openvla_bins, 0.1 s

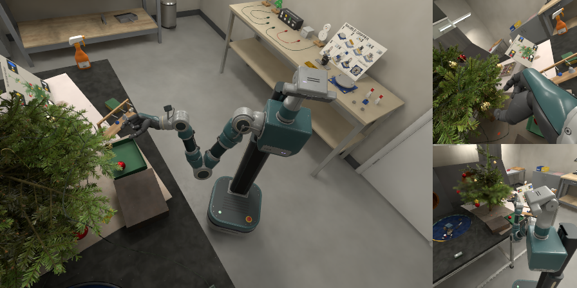R -364 -52 971, -74 62 -27, -67 -65 36, 29, tips 15 16 125, 15 77 125, 6 43 74, -10 40 66, -21 39 60. Base. Camera 1137, 15 -59 -80

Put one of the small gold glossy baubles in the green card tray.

123 134 125 128 128 128 77 128 128 128 128 128 128 128 128 128 128 128 128 128 128 128 128 128 128
